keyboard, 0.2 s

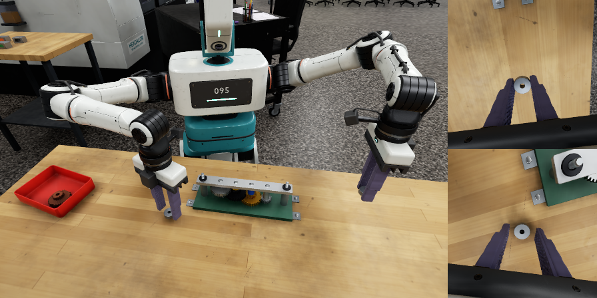R -157 540 438, 0 100 0, 82 0 -57, 46. L 338 473 433, 0 100 0, 16 0 99, 28. Base. Camera 568, -1 61 79, 100 2 0

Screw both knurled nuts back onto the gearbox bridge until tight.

R> f11 x40 L> x28
